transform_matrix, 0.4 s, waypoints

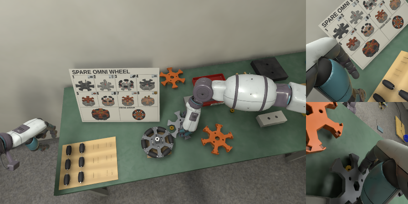R 705 -106 812, 34 17 -92, -82 54 -21, 56, tips 21 6 153, 21 110 155, 9 54 93. L 781 469 988, 1 -1 -100, -77 64 -1, 14, tips 22 -34 153, 23 -82 155, 9 -54 93. Base. Camera 396 148 1687, 48 -16 -86, -36 -93 -3
right matrix: -0.464 -0.817 0.342 0.705 -0.826 0.538 0.167 -0.106 -0.321 -0.205 -0.925 0.812; gripper: 0.056; thumb: 0.021 0.006 0.153; index: 0.021 0.110 0.155; middle: 0.009 0.054 0.093
left matrix: -0.643 -0.766 0.011 0.781 -0.766 0.643 -0.008 0.469 -0.001 -0.013 -1.000 0.988; gripper: 0.014; thumb: 0.022 -0.034 0.153; index: 0.023 -0.082 0.155; middle: 0.009 -0.054 0.093
base: 0.000 0.000 0.000

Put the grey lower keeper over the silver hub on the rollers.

right matrix: -0.463 -0.818 0.342 0.705 -0.824 0.539 0.173 -0.105 -0.326 -0.201 -0.924 0.812; gripper: 0.048; thumb: 0.022 0.013 0.153; index: 0.021 0.105 0.155
left index: 0.023 -0.082 0.154
